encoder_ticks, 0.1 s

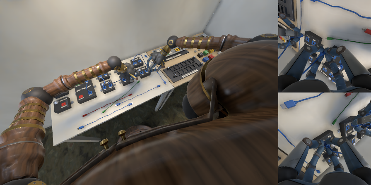R joints 83 89 -110 111 106 -52 -5, 576 -393 104, 14 47 -87, 90 31 31, 16, tips 0 -15 177, 20 -2 178, -2 21 178, -16 0 176. L joints 17 68 -92 109 58 -66 68, 568 -224 115, 16 -48 -86, -87 34 -35, 13, tips 0 13 178, 20 2 179, -2 -20 179, -13 0 176. Torso joints 333. Base. Camera 93 -33 758, 42 -21 -88, -46 -89 0
2993,3060,796,3313,3257,1454,1988,16,0,-15,177,20,-2,178,-2,21,178,-16,0,176,2246,2822,996,3287,2702,1292,2816,13,0,13,178,20,2,179,-2,-20,179,-13,0,176,333,0,0,2048

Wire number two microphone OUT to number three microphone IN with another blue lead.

2932,3045,819,3277,3272,1415,1900,0,0,-14,176,14,0,175,0,14,175,-13,0,175,2280,2858,988,3223,2861,1351,2596,0,0,11,176,11,0,175,0,-10,175,-13,1,176,332,0,0,2048
